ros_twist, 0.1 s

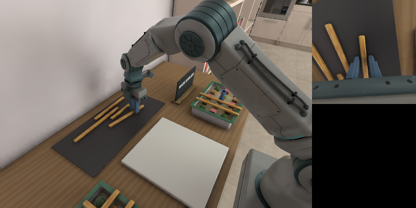R 647 -112 25, 0 0 -100, -97 23 0, 21. Base. Camera 278 387 537, 37 -70 -62, -87 -49 4

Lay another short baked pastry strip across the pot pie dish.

twist: {linear: {x: 0.000, y: 0.000, z: 0.000}, angular: {x: 0.00, y: 0.00, z: 0.00}}
gripper: {position: 0.021}
cmd_vel: {linear: {x: 0.000, y: 0.000}, angular: {z: 0.00}}
